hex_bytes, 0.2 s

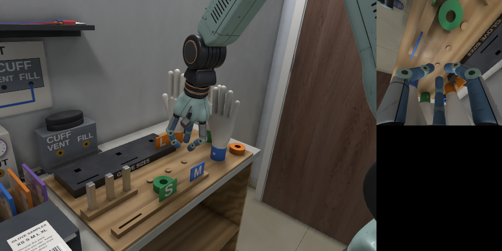R 14 325 623, -11 98 15, -75 -18 63, 23, tips 0 -20 146, 17 10 147, -17 10 147. Camera 424, 3 40 92, 100 -7 0

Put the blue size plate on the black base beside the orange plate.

85463A81676B7E1807D57800800800800800800800800800
